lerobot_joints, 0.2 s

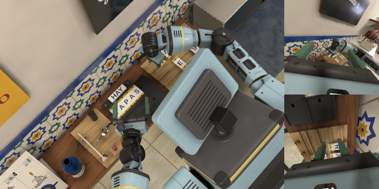R joints 112 19 -78 70 -98 98 -45, 604 -119 68, -1 0 -100, 100 8 -1, 39. L joints 35 128 19 140 0 -7 -38, 429 152 405, 72 -68 -12, -68 -73 10, 110. Torso joints 408. Base. Camera -101 394 1887, 33 -18 -93, -72 -69 -12
{"right_j1.pos": 111.6, "right_j2.pos": 19.0, "right_j3.pos": -78.1, "right_j4.pos": 69.9, "right_j5.pos": -97.7, "right_j6.pos": 98.4, "right_j7.pos": -44.7, "right_grip.pos": 35, "left_j1.pos": 34.5, "left_j2.pos": 127.6, "left_j3.pos": 19.3, "left_j4.pos": 139.5, "left_j5.pos": -0.3, "left_j6.pos": -7.0, "left_j7.pos": -38.1, "left_grip.pos": 100, "t1.pos": 407.7, "forward.pos": 0.0, "left.pos": 0.0, "turn_left.pos": 0.0}

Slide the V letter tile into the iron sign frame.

{"right_j1.pos": 111.8, "right_j2.pos": 21.5, "right_j3.pos": -78.7, "right_j4.pos": 69.8, "right_j5.pos": -97.1, "right_j6.pos": 97.7, "right_j7.pos": -68.5, "right_grip.pos": 35, "left_j1.pos": 34.5, "left_j2.pos": 127.6, "left_j3.pos": 19.4, "left_j4.pos": 139.5, "left_j5.pos": -0.3, "left_j6.pos": -7.0, "left_j7.pos": -38.1, "left_grip.pos": 100, "t1.pos": 407.7, "forward.pos": 0.0, "left.pos": 0.2, "turn_left.pos": 0.0}
